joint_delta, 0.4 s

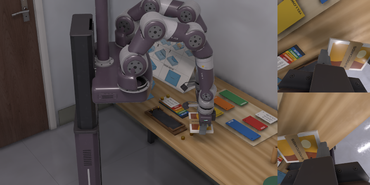R joints -3 28 66 75 26 12 -16, 377 -158 101, -1 9 -100, -12 -99 -9, 0. L joints -25 49 33 86 26 11 -7, 396 7 100, -1 -8 -100, -12 -99 8, 0. Torso joints 870. Base. Camera -22 -1750 1312, 6 85 -53, 100 -7 0

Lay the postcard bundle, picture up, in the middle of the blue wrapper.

R499486521486525503476501 L497495508491519507485500 B449568601
